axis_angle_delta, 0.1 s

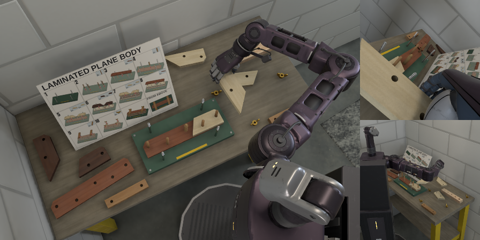R 189 -470 158, 0 1 -100, 76 65 0, 53, tips 12 8 105, 17 73 105, 3 73 105, -11 73 102, -23 68 92. Base. Camera 261 96 1177, 5 -35 -94, -98 -17 1

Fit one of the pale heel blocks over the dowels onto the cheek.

position: 0.0 0.2 0.1; gripper: 3.8; thumb: 0.1 3.7 -1.0; index: 0.0 -2.2 -0.3; middle: 0.1 -1.2 -0.2; ring: 0.0 -0.5 0.0; little: 0.0 0.0 0.0
base: 4.1 3.3 6.7
